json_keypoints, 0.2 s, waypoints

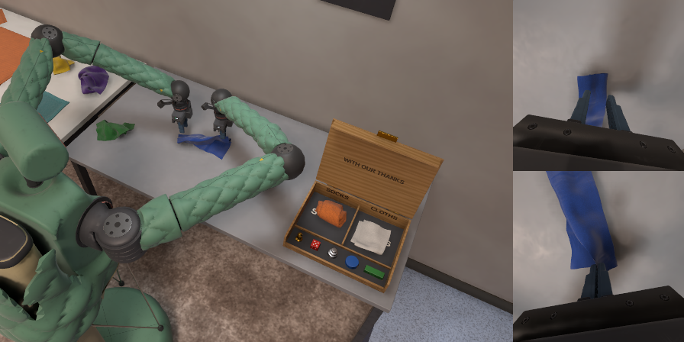R 808 -179 872, 0 0 -100, 98 18 0, 2. L 773 0 873, 0 0 -100, 98 17 0, 30. Base. Camera -353 -814 2258, 58 23 -78, 42 -91 4
{"right": {"points": [808.5, -178.7, 992.0, 797.6, -181.0, 872.0, 819.0, -177.2, 872.0]}, "left": {"points": [773.2, -0.3, 992.9, 797.3, 4.1, 872.8, 748.3, -4.6, 872.9]}, "base": [0.0, 0.0, 0.000]}

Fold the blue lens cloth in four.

{"right": {"points": [808.5, -178.8, 991.9, 798.4, -180.9, 872.0, 818.3, -177.3, 871.9]}, "left": {"points": [773.1, -0.2, 992.8, 797.3, 4.2, 872.8, 748.3, -4.5, 872.9]}}
